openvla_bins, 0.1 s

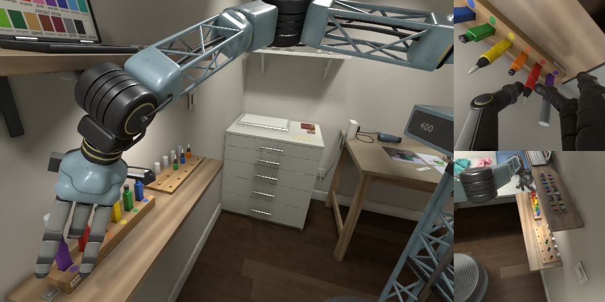R -293 131 459, -50 73 47, 24 64 -73, 18, tips 0 -22 175, 30 100 175, 0 19 177, -30 100 174. Base. Camera 443, 7 -91 -41

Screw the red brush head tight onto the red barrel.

128 128 128 144 105 114 37 128 127 128 128 128 128 128 129 128 128 128 128 128 128 128
